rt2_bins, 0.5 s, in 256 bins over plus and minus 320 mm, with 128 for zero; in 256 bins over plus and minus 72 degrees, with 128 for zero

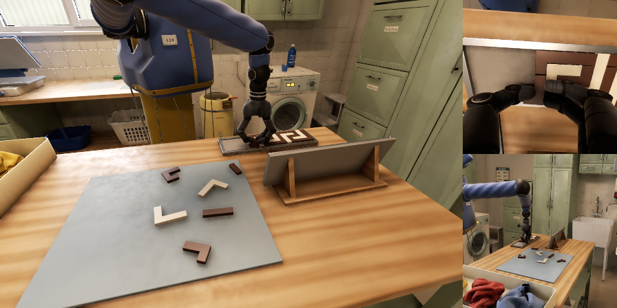R 645 48 28, 0 -1 -100, 42 91 -1, 12, tips 0 -18 159, 15 16 160, -15 16 160. Camera 1202 -486 430, -69 51 -52, 60 80 -1

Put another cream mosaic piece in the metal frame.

0 128 128 128 128 128 128 222 128 126 128 128 130 128 128 130 128
